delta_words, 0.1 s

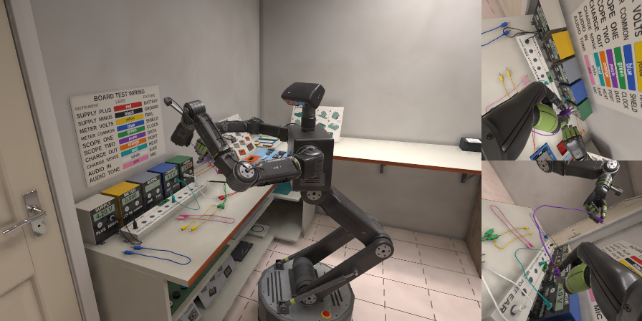R -214 476 1433, -49 83 -28, -14 -39 -91, 1, tips 14 35 124, 16 57 126, 7 45 64, -10 43 57, -21 42 52. L -263 302 1245, -13 27 95, 52 -80 30, 1, tips 16 -36 124, 16 -58 126, 7 -45 63, -10 -43 56, -21 -41 51. Base. Camera 665, -1 32 95, 100 2 0

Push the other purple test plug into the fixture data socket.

R away 2 tipaway 0 close 1t501508498i501492497m500500500r500500500l500500499 L away 3 tipaway 0 close 1t501493498i501508497m500500500r500500500l500500500 B517523492
